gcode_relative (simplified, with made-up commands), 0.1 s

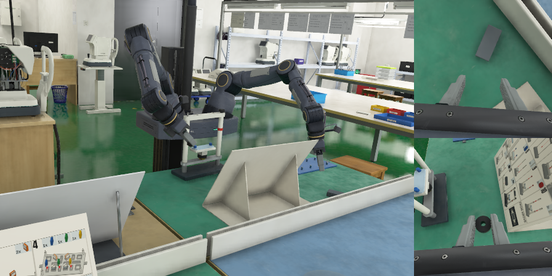R 488 -276 984, 1 71 -71, 100 -1 1, 25. L 672 262 878, 19 20 -96, 73 -69 0, 59. Base. Camera 1701 -1028 1389, -80 54 -26, 54 84 7

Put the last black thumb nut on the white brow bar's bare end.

T1 G91 G1 X-16.7 Y7.7 Z11.3 A0.0 B0.2 C4.2 S0.0
T2 G91 G1 X9.2 Y8.7 Z-10.3 A1.0 B-1.0 C-3.5 S59.2
